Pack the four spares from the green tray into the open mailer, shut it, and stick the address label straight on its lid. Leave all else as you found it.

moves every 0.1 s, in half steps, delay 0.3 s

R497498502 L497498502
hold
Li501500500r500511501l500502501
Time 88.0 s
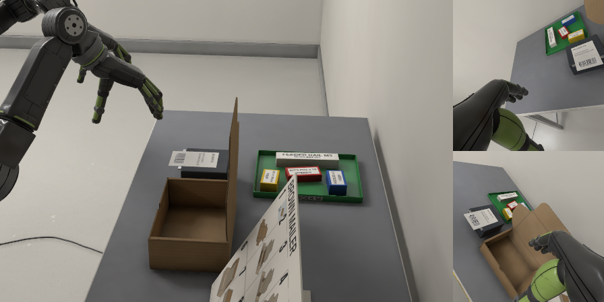C528 R456646568500600501594500535096t515488623i521606624m504606625r487607622l472604602e402649514 L430660657501600500406501465096t515512623i521394624m504394625r487393622l472396602e369631714

Li502500500m501500500r500542494l502524507
Lm502500500r502564467l506554496
Li502500500r503553447l507562468
Lr502525452l504540454
Lr501504475l502514464
hold
Lr500500498l501500497
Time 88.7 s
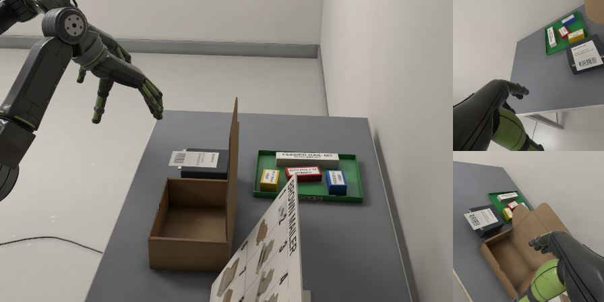C528 R456646568500600501594500535096t515488623i521606624m504606625r487607622l472604602e402649514 L430660657501600500406501465096t515512623i523394624m506394625r489456593l477448599e369631714

Lr500500498l501500498
Ri501500500r500489501l500498501 Ll501500498
Ri502500500m501500500r500458494l502476507
Rm502500500r502436467l506446496 Ll500500498
Rm502500500r503447447l507438468
Ri501500500r502475452l504460454
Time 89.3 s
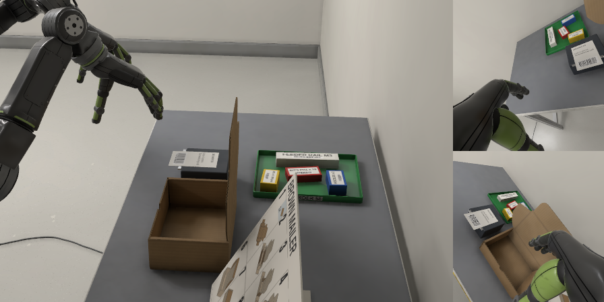C528 R456646568500600501594500535096t515488623i521606624m504606625r487607622l472604602e402649514 L430660657501600500406501465096t515512623i524395624m506394625r490460567l479462563e369631714

Rl502486464 Ll500499499
hold
Rr500500498l501500497
Rl501500498 L492502534
Rl501500498 L479508585
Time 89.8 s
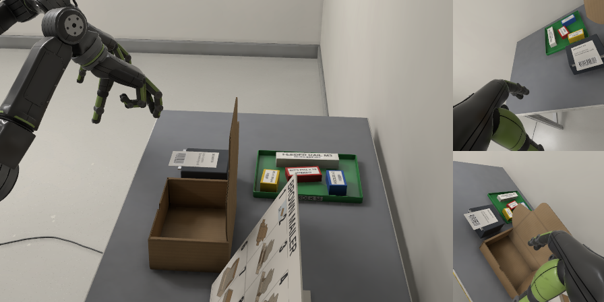C528 R456646568500600501594500535096t515488623i524605624m506606625r490540569l478538566e402649514 L430660657501600500406501465096t515512623i524395624m506394625r490460566l479462560e369631714

Rr500500499 L470510622
Rl500500498 L468512632e428532588
R497496502 L469512629e423532580
L470512627e419538573
Rl500501499 L470512627e418538562
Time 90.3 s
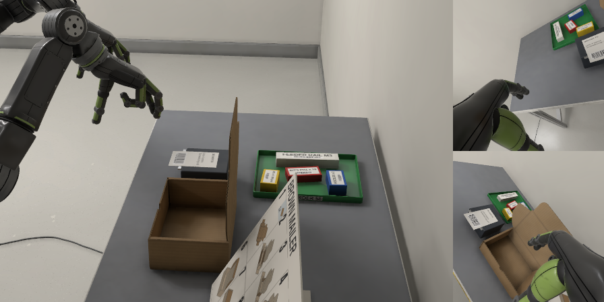C528 R456646568500600501594500535096t515488623i524605624m506606625r490540566l479538562e402649514 L427662672501600500406501465096t515512623i524395624m506394625r490460566l479461560e362635726

L471512628
L468512628
L469514629
L476510596500500500500
L488504544
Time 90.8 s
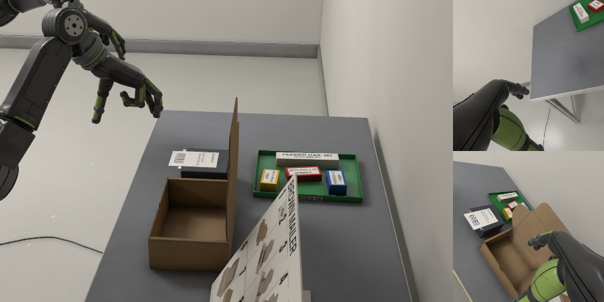C528 R456646568500600501594500535096t515488623i524605624m506606625r490540566l478539560e402649514 L419666706501600500406501465096t515512623i524395624m506394625r490460566l479461560e340645744

hold
hold
L499496498500500500500
hold
B501500499
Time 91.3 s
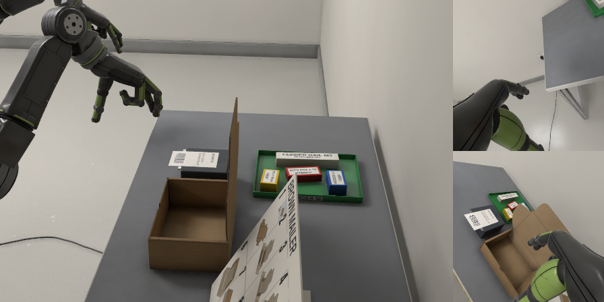C528 R456646568500600500594500535096t515488623i524605624m506606625r490540566l478539560e402649514 L415668726500600500406500465096t515512623i524395624m506394625r490460566l479461560e328651749

L497498499 B505499493
B512497481
B521495467
B530493455
B536490446
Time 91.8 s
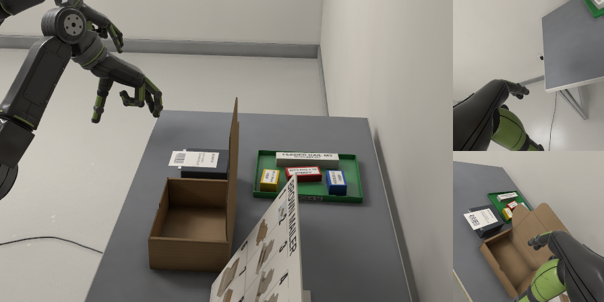C528 R456645567500600500594500534096t515488623i524605624m506606625r490540566l478539560e402649513 L416668725500600500406500466096t515512623i524395624m506394625r490460566l479461560e330651749

B542488437
B546487430
B548486425
L499498498 B550485423
B551486423
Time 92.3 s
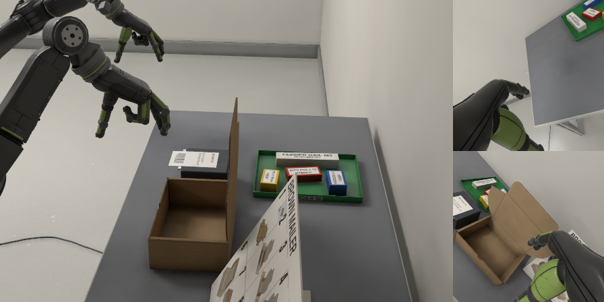C528 R462645546500600500599500517096t515488623i524605624m506606625r490540566l478539560e399649502 L450668708500600500401500483096t515512623i524395624m506394625r490460566l479461560e370651746

B549486426
B546487429
B541489437
B536490445
B529492455
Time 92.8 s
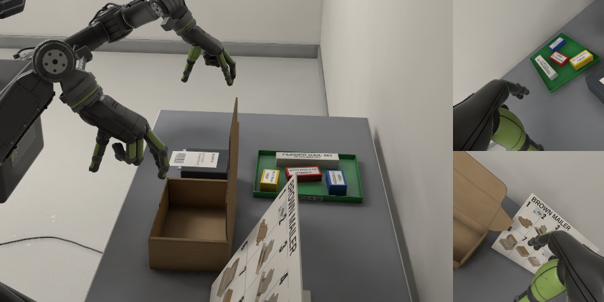C528 R464646509500600500599500489096t515488623i524605624m506606625r490540566l478539560e391649484 L498668668500600500401500511096t515512623i524395624m506394625r490460566l479461560e431651728

B521495467
B513497480
B505499492
hold
R497496504
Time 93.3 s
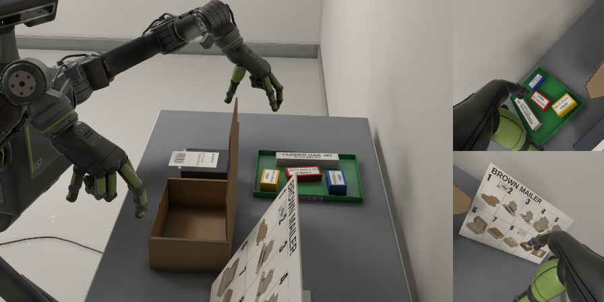C528 R459646485500600500596500471096t515488623i524605624m506606625r490540566l478539560e382649474 L521668636500600500404500529096t515512623i524395624m506394625r490460566l479461560e468651706

hold
hold
hold
hold
hold
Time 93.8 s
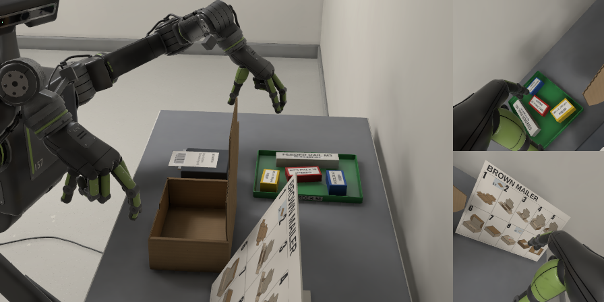C528 R458645483501600500595499469096t515488623i524605624m506606625r490540566l478539560e382649474 L523668632500600500405500531096t515512623i524395624m506394625r490460566l479461560e471651704

Rt500501500i500499500m500499500 L503502501t500499500i500501500m500501500
Rt500512501i500485501m500488500 L537522493500494500500t500488501i500515501m500512500
L574544484500486500500
Rt500514501i500487500m500488500 L590556480500484500500t500486501i500513500m500512500
Rt500511500i500489500m500488500 L592556481500484500500t500488500i500511500m500512500
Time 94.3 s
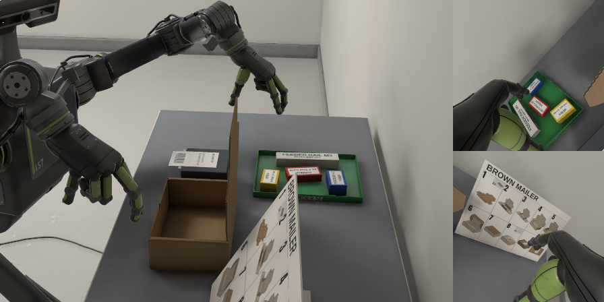C528 R458646482500600500595500469096t515488623i524605624m506606625r490540566l478539560e382649474 L524668632500600500405500531096t515512623i524395624m506394625r490460566l479461560e471651704

Rt500512500i500488500m500488500 L591554482499482498500t500489500i500505500m500512500
Rt500513500i500488500m500488500 L591554482501482497500t500494500i500505500m500505500e534510438
Rt500512500i500488500m500488500 L590554480501484497500t500496500i500502500m500504500e533510431
R498498501t500511500i500495500m500488500 L591554479501484497500t500494500i500504500l500500499e532518422
Rt500508500i500495500m500495500 L592554481499482498500t500498500i500501500l501500500e531520412
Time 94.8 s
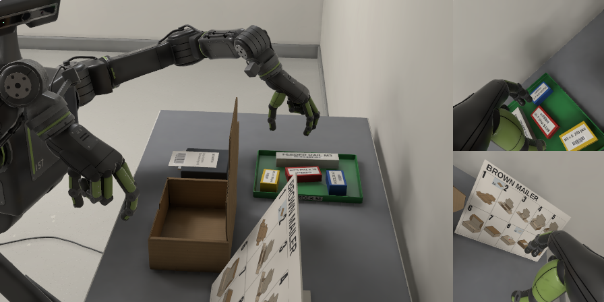C528 R458646482500600500595500469068t515505624i524586625m506589625r490540566l478539560e382649474 L545681627499600500402499520067t515495624i524414625m506411625r490460566l479461560e480655692

Rt500502500m500495500 L586550482499484498500t500493500i500504500m500504500r500500499l500500499e523516409
Rt500499500i500499500m500499500 L551530490501490497500t500502500i500499500m500501500r500499500l501500500e515512437
Rt500504499i500497499m500495499l501500499 L517508497
Rt500500499i500499500m500499500l501500500 Li500498500r500500501l500500501
Rt500506499i500497500m500497499r500500499l500500499
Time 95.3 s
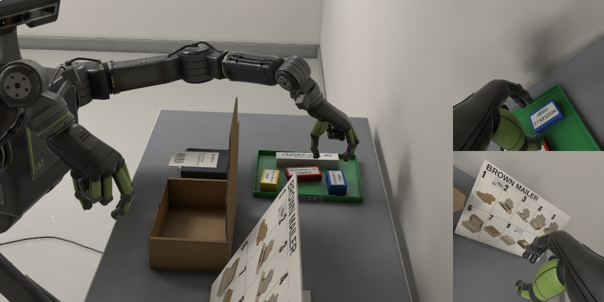C528 R458646482500600500595500469038t515521624i524573625m506574625r490540566l478539560e382650474 L569695622499600500400499504055t515487624i524418625m506417625r490460566l479461559e488659670

Rt500500501i500501500m500501500r500500501l500500501
Rt500500501i500501500l500500501
R499498503r500500501l501500500
hold
R497496504l500500499
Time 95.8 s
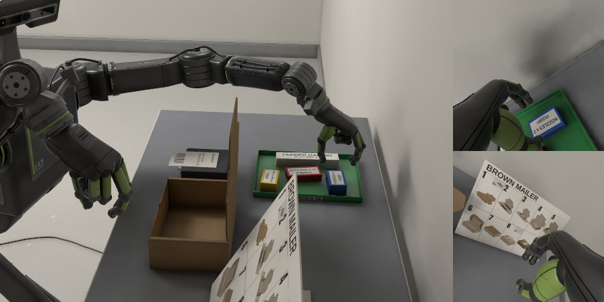C528 R458646482501600500595500469031t515524624i524570625m506570625r490540565l479539559e382650474 L574698621500600500400500501056t515489624i524418625m506418625r490460566l478461560e488659668

hold
L499498503
hold
L498512501
L498538501
L499554503
L499556503
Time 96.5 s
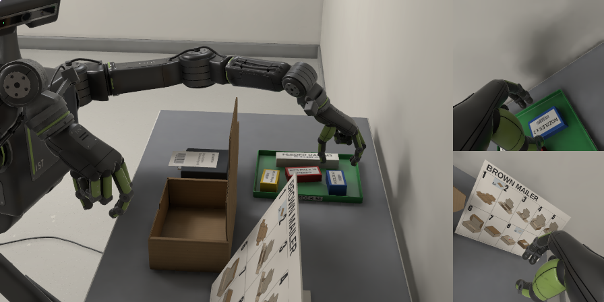C528 R458646482500600500595500469034t515523625i524571625m506571625r490540566l478539559e382649474 L574698621500600500400500501056t515489624i524418625m506418625r490460566l478461560e488659667

L499544503t500488500i500512500m500512500
L499528503
L498512501t500488500i500512500m500512500
Lt500497499i500501499m500501499r500500499l500500499
Lt501486497i499504499m500505498r500500498l501500498
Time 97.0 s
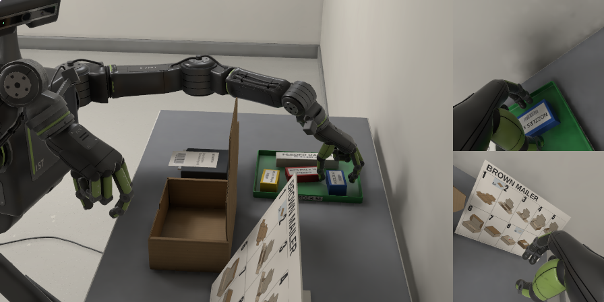C528 R458646482500600500595500469034t515523625i524571625m506571625r490540566l478539559e382649474 L574711621500600500400500501053t515487624i524419626m506420626r490460566l478461560e488666668

Lt502476494i499510498m500510496r500500497l501500497
Lt503472492i498513497m500513495r500500497
L499480503t503472492i499514497m500515495r500500497l501500497
L499446503i498515497r500500497
L484422504r500500497l501500498e494462515
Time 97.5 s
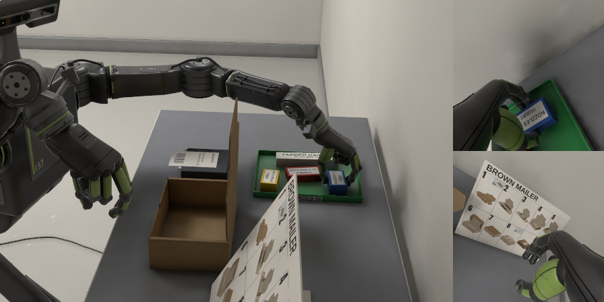C528 R458646482500600500595500469034t515523625i524571625m506571625r490540566l478539559e382649474 L574712621500600500400500501037t515479624i524427625m506427625r490460565l479461558e488667668

L459426509r500500497l500500498e489460538
L432438517500502500500
L403454524t503472492r500499497l500500498
L389460527
L382462527498502501500
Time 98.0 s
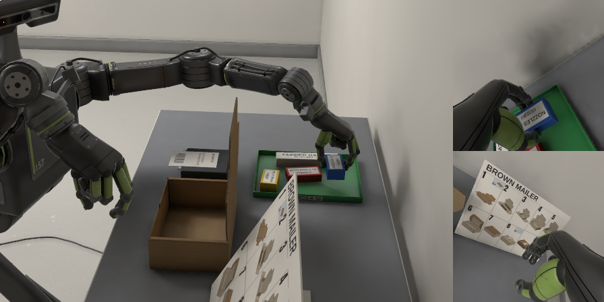C528 R458646482500600500595500469034t515523625i524571625m506571625r490540566l478539559e382649474 L570699621500600500400500501036t515479624i523428626m506428625r490460560l479461555e487660672

L381462525i499513496m499513496r499499499l500499499e464488571
L383462524501502502500e463484562
L383464520e467484548
L385466511499502503500i499513497r500499499l500499499e470484540
L384470498
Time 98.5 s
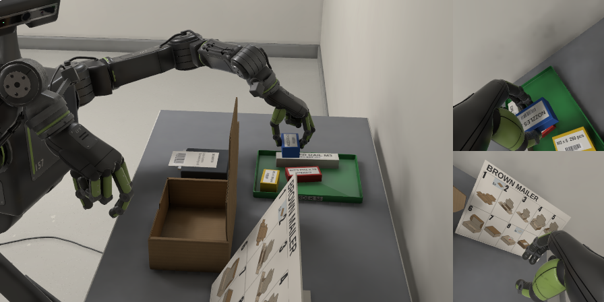C528 R458645482500600500595500469034t515523625i524571625m506571625r490540566l478539559e382649474 L545690627501600499400501503036t515479624i523428626m506428625r490460558l479461553e479657694

L384474485500502504500
L385478470502504503500r500499499l500499499
L385482459
L396486448501502502500
L409492439e524448441
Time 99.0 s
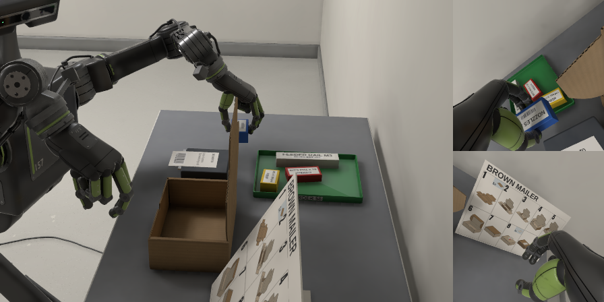C528 R458645482500600500595500469034t515523625i524571625m506571625r490540566l478539559e382649474 L511681628501600499400501504036t515479624i524428625m506428625r490458556l478459551e472653703

L432502428499502503500e521438427
L457510419e520440416
L484520410e523460405
L509528401500502500500e528484398
L526534394e528504395
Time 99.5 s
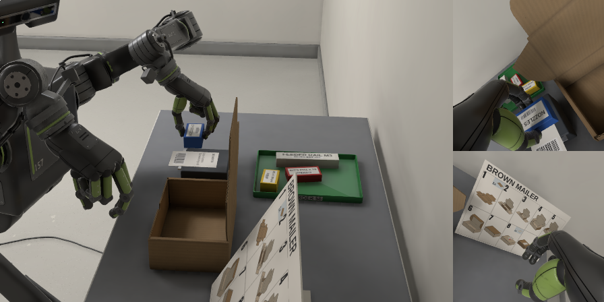C528 R458646482500600500595500469034t515523625i524571625m506571625r490540566l478539559e382649474 L486679614501600500400501506036t515479624i524428625m506428625r490458556l478458551e477641690

L534538392e523514393
L527530416
L513514461
L502500495
hold
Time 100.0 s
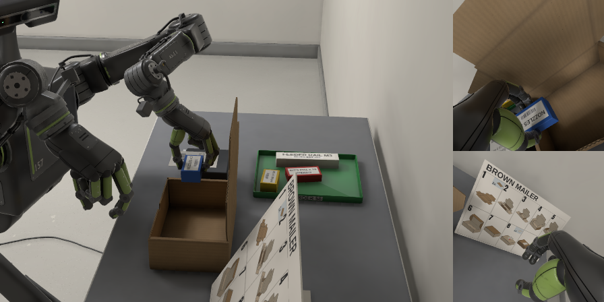C528 R458646482500600500595500469034t515523625i524571625m506571625r490540566l478539559e382649474 L488686589500600501400500507036t515479624i524428625m506428625r490458556l478458551e484637663

hold
hold
hold
L498496501
Lt502472492i498514497r500499500
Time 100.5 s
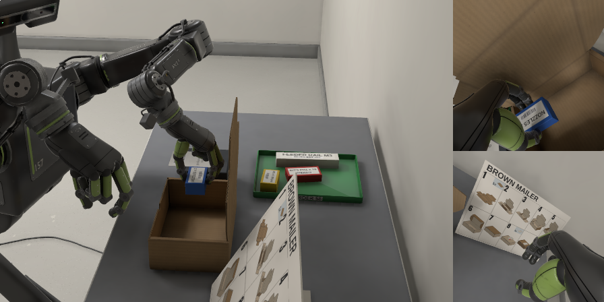C528 R458645483501600500595500469034t515523625i524571625m506571625r490540566l478539559e382649474 L491689581500600500400500507036t515479624i524428625m506428625r490458556l478458551e484639658

hold
hold
L498526505
L497556506
L497574506
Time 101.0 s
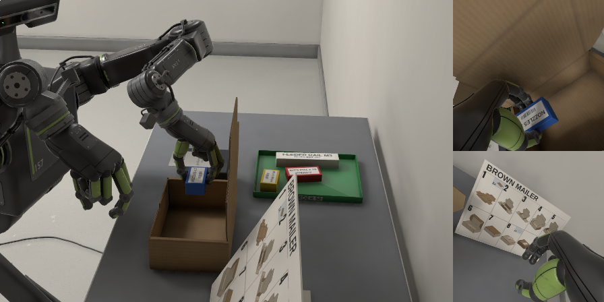C528 R458646482500600500595500469034t515523625i524571625m506571625r490540566l478539559e382649474 L491689581500600500400500507036t515479624i524428625m506428625r490457556l478458551e484638658

L497578504
L497570502500502500500e510532492
L497554502t501478495i499511498m500510498
L499534503t500493498i500504499m500504499
L499520503t500501500i500499500m500499500
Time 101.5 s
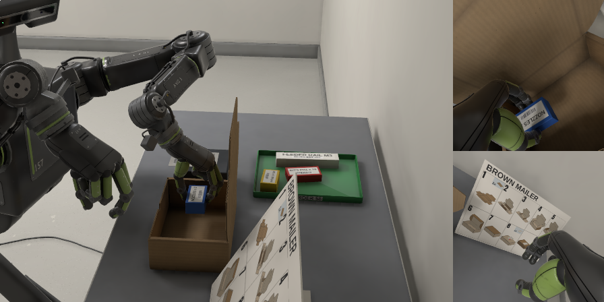C528 R458646482500600500595500469034t515523625i524571625m506571625r490540566l478539559e382649474 L490703582500600500400500507036t515479624i523428625m506428625r490457556l478458551e487646657

Lt500503500i500497500m500497500
Lt500504500i500495500m500495500
Lt500507500i500492500m500492500r500502504l501502504
Lt500506500i500495500m500495500r500501503l500501503
Lt500503500r500502507l501502506
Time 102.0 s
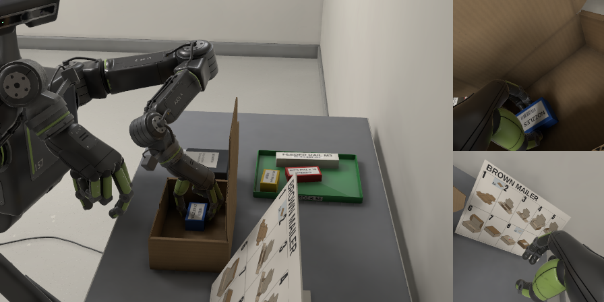C528 R458646482500600500595500469034t515523625i524571625m506571625r490540566l478539559e382649474 L490713582500600500400500508040t515481624i523426625m506426625r490457556l478458551e488651656

L499490503r500500504
L499444503t500499500m501501500r500500504l500501502
L499398503t500505500i500494500m501495500r500500502l500500502
L500380512500504500500t500514500i500486500m500486500r500500502e481438524
L498394526500512500500m500486500e479444544
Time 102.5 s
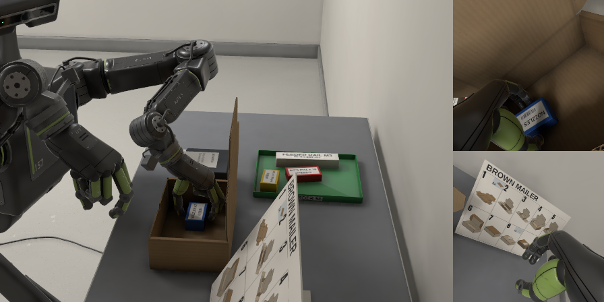C528 R458646482500600500595500469034t515523625i524571625m506571625r490540566l478539559e382649474 L490712582500600500400500508053t515487624i523420625m506420625r490459562l479460556e488650656

L496428559500530500500r500500502l500500502
R500496504 L496462591500546500500r500501501
L497478609498554501500
L495482610498556501500r500501501l501500500
L497482605500556500500
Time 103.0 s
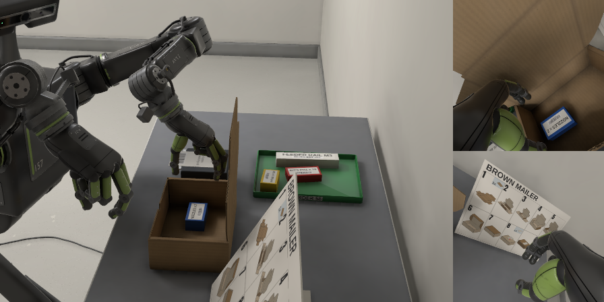C528 R458646482500600500595500469034t515523625i524571625m506571625r490540566l478539559e382649474 L490687587501600500402501519079t515500624i524406625m506406625r490459565l478461558e483639668

L499484597500556500500
L507490590501556502500
L517494584500556500500
L527498577500556500500
L536502569500558500500
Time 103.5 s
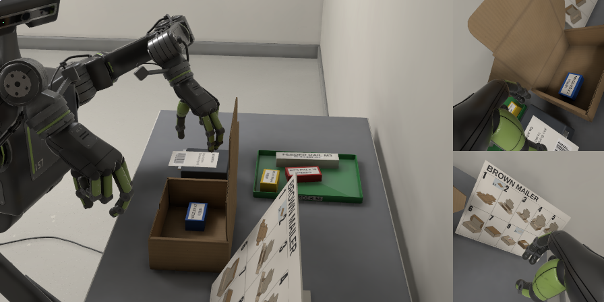C528 R458645483500600500595500469034t515523625i524571625m506571625r490540566l478539559e382649474 L489682615500600499423501564080t515501624i523406625m506406625r490460566l479461559e468651707

L545506560500560500500
L553510550499560498500e502504499
L559516536501558497500
L564520520501550497500
L565526498502540499500
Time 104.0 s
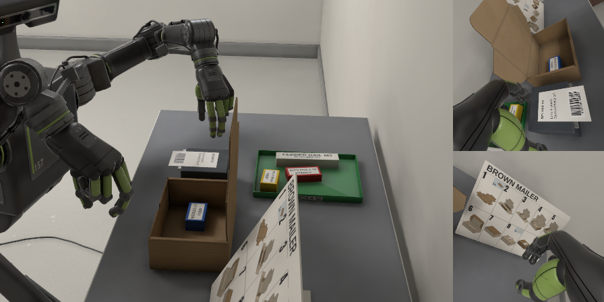C528 R458645483501600500595500469034t515523625i524571625m506571625r490540566l478539559e382649474 L496682634500600499461500592080t515501624i523406625m506406625r490460566l479461559e456660720

L568528478500532500500
L571532456500522500500
L576536439501514497500
L581538427501510497500e565504407
L576538428501506497500e557502404
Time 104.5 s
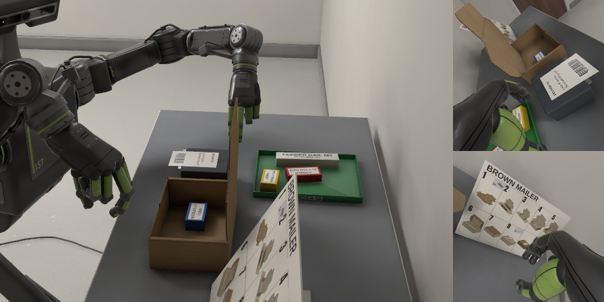C528 R458645483500600500595500469034t515523625i524571625m506571625r490540566l478539559e382649474 L514688638499600499508501600080t515501624i523406625m506406625r490460566l479461559e467660710

L547524453501504497500
L515508482
hold
L497496504
L499500503
